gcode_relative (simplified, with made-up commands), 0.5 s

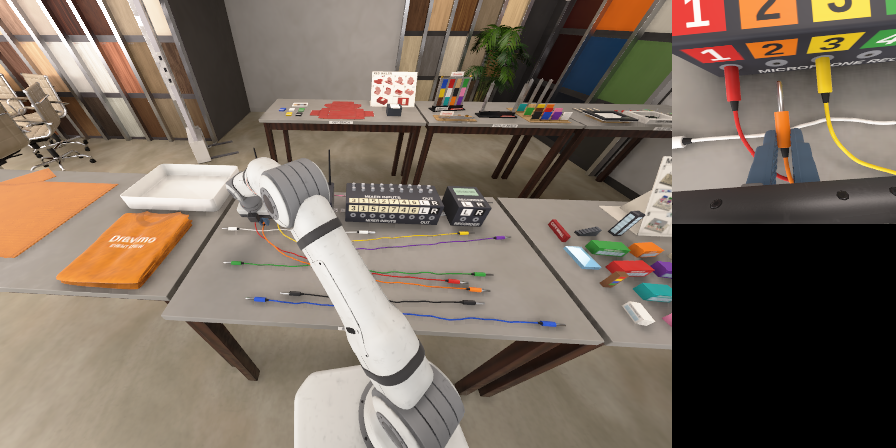R 684 332 904, 32 -7 -95, -19 -98 1, 13. Base. Camera 7 139 1490, 73 -10 -68, -13 -99 0

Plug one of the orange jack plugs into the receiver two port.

G91 G1 X2.6 Y-0.2 Z-2.0 A0.0 B0.0 C0.0 S0.0
